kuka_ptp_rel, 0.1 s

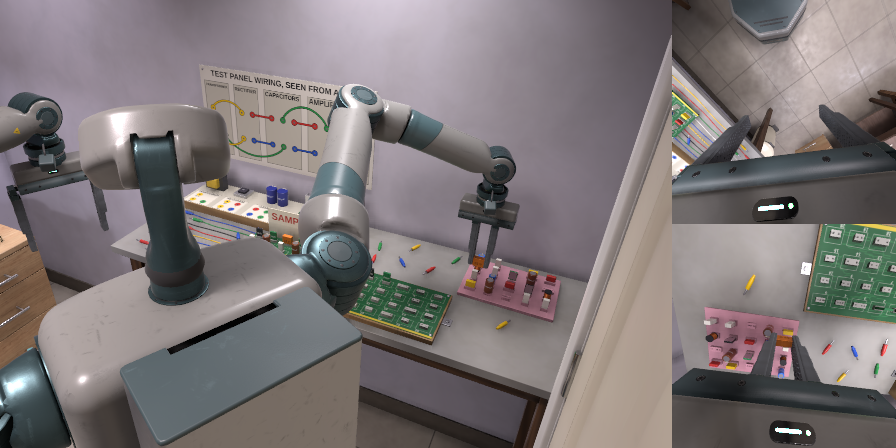R joints 112 38 95 99 76 69 110, 178 -784 107, 0 -1 -100, 89 45 0, 27. L joints 104 17 -88 86 -77 97 -110, 624 28 254, 0 0 -100, 0 100 0, 128. Torso joints 647. Base. Camera -440 150 837, 68 -53 -51, -61 -80 2

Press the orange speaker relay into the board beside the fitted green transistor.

R: PTP_REL {A1 -0.18, A2 -2.84, A3 0.81, A4 2.73, A5 0.61, A6 -0.50, A7 0.20}
R: GRIP(0.0)
